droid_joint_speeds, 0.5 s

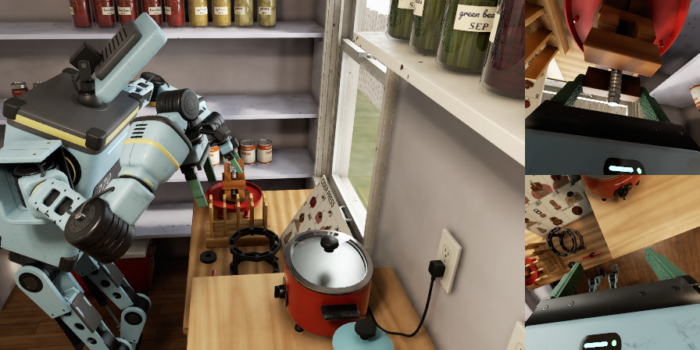R joints 115 47 -58 115 -86 115 -113, 443 -234 490, 26 0 -97, 0 -100 0, 110. L joints 102 93 -103 119 -122 50 -131, 424 491 198, 47 8 -88, -17 99 0, 93. Torso joints 456. Base. Camera 638 -1146 1004, -6 89 -46, 100 8 1

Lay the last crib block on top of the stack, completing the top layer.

[0.00, 0.00, 0.00, 0.00, 0.00, 0.00, 0.00, 0.00, -0.07, -0.04, -0.05, -0.05, -0.10, -0.09, 0.07, 0.24, 0.000, 0.000, 0.000, 0.000]
